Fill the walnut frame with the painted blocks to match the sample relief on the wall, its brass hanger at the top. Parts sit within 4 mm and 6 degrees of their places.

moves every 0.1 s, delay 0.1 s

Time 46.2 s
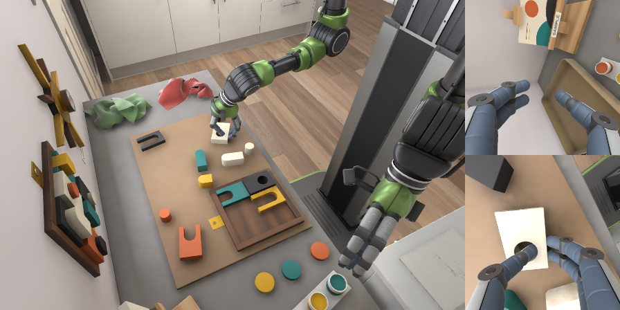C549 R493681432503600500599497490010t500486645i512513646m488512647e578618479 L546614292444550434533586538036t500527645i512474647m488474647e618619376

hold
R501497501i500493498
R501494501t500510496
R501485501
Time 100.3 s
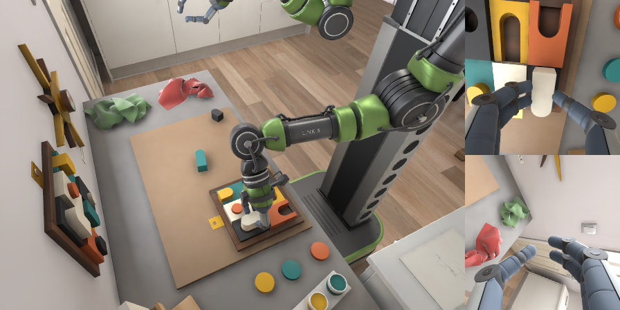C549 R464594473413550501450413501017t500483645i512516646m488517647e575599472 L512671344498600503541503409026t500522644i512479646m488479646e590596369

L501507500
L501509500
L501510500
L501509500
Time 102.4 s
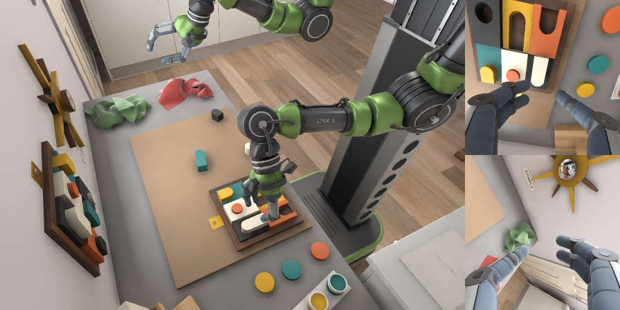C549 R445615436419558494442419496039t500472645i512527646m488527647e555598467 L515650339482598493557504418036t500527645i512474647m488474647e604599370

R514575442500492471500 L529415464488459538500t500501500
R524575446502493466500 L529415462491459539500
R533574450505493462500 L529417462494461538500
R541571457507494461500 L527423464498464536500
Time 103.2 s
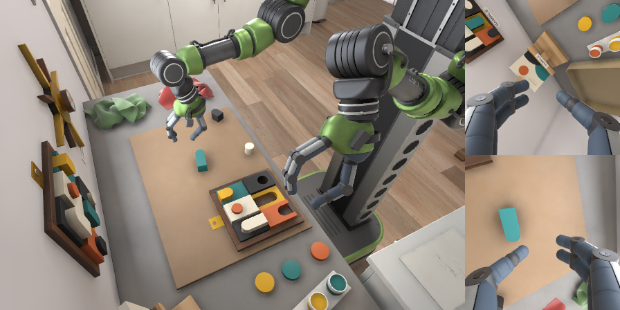C549 R464664404482598495404482481039t500472645i512527646m488527647e528587447 L531600314441561447579559480038t500528645i512473647m488473647e620599374

R522525492504498487500 L526485462513472529500
R512512497 L526494463516473527500
R506505500 L526498464519475526500
R503501501500500499500 L523499469518479523500
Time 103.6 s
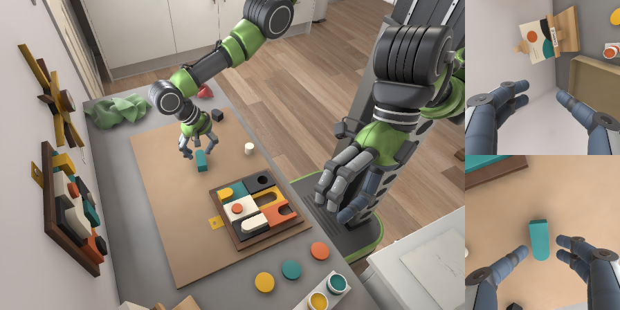C549 R472672401497600500402497479039t500472645i512527646m488527647e522582442 L539595301442551437556581514038t500528645i512473647m488473647e621599377

L518499475515484519500
L512499483510489512500
L507499491506494507500
hold
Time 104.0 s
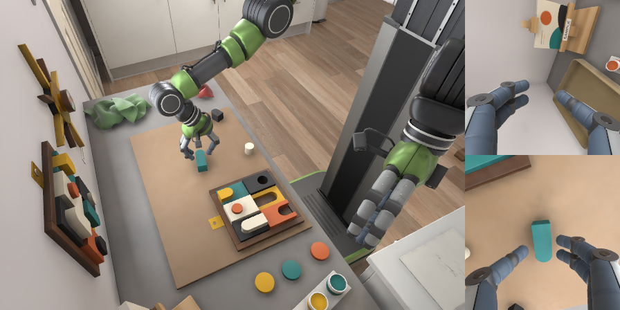C549 R472673401498600500402498479039t500472645i512527646m488527647e522582442 L545594293443550434535587536038t500528645i512473647m488473647e618599377

hold
hold
hold
hold
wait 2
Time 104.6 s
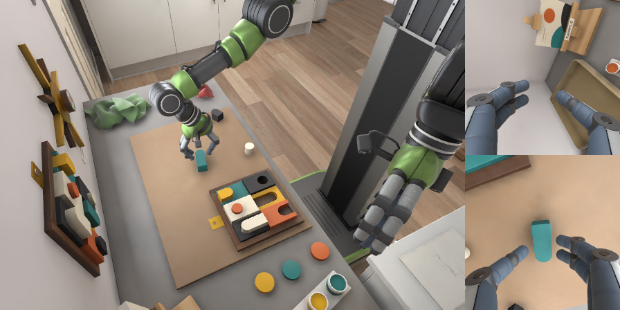C549 R472673401498600500402498479039t500472645i512527646m488527647e522582442 L545594292443550435533587538038t500528645i512473647m488473647e618599377

L500500501
R500500502
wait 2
R501499501
hold
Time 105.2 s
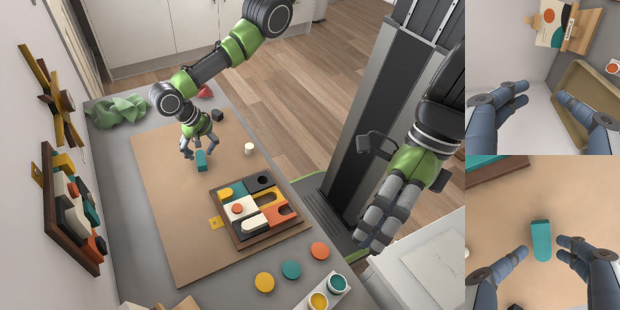C549 R472673402498600500402498479039t500472645i512527646m488527647e522582442 L545595292443550435533587538038t500528645i512473647m488473647e618599377

hold
R501500501
R501502501500501500500
R501505501
R501509500
R501512500
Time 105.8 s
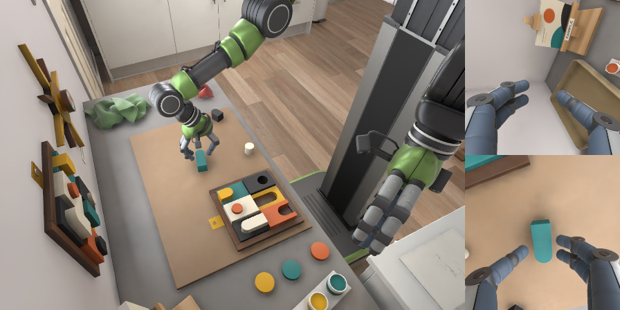C549 R472674402498600500402498480039t500472645i512527646m488527647e521581441 L545595292443550435533587538038t500528645i512473647m488473647e618599377

R501512500
R501509501
R501506501
hold
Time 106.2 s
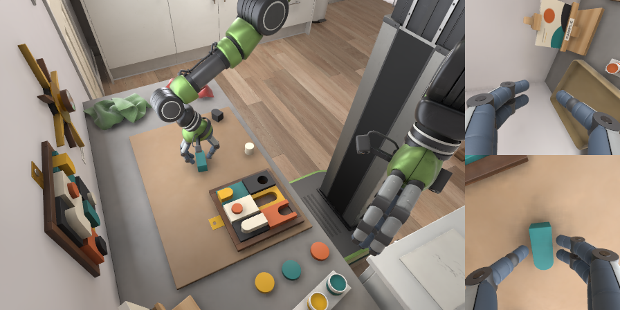C549 R472678402498600500402498480039t500472645i512527646m488527647e518578439 L545595292443550435533586538038t500528645i512473647m488473647e618599377

hold
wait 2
Rt500504500i500495500m500495500
R500500501
Rt500504500m500494500
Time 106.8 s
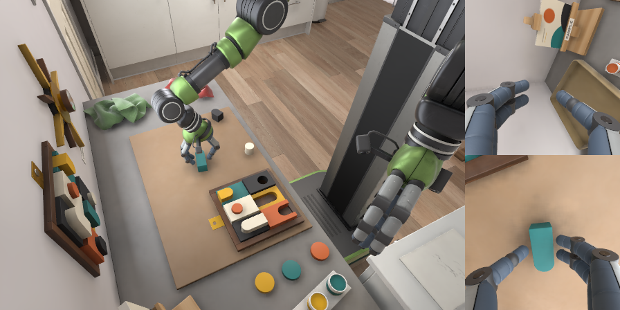C549 R472678402498600500402498480035t500473645i512526646m488525647e518578439 L545595292443550435533587538038t500528645i512473647m488473647e618599377

R501499501t500504500i500495500m500495500
R503496499500502500500t500504500
R507490497500505500500t500502500i500499500m500498499
R516479489500512500500t500506498i500497499m500495498
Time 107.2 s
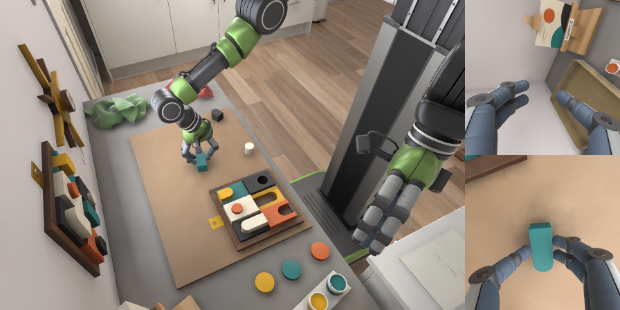C549 R472678401498600500402498481028t500476646i512522647m488521647e519579440 L545595292443550435533586538038t500528645i512473647m488473647e618599377

R526468481500519500500t500510497i500493498m500492497
R539462472499529500500t500510496i500493497
R549462465499537500500t500510497i500491498m500491498
R557471460499543500500m500490497
